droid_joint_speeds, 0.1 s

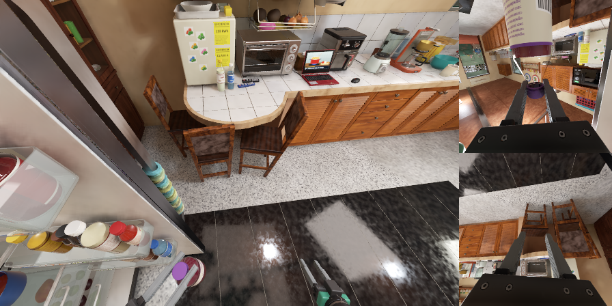R joints 54 -38 128 -149 54 142, 209 -316 912, 68 -23 -70, 40 91 10, 42. L joints 18 -7 138 -103 79 132, 324 62 1182, 57 -82 -6, 82 57 0, 31. Torso joints 378. Base. Camera 272 -25 1610, 59 -20 -78, -32 -95 0

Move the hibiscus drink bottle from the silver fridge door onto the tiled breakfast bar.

[0.06, 0.01, 0.00, 0.03, 0.03, -0.05, 0.47, -0.01, -0.01, 0.01, -0.01, -0.01, 0.00, 1.00, 0.000, 0.189, -0.203, -0.06]
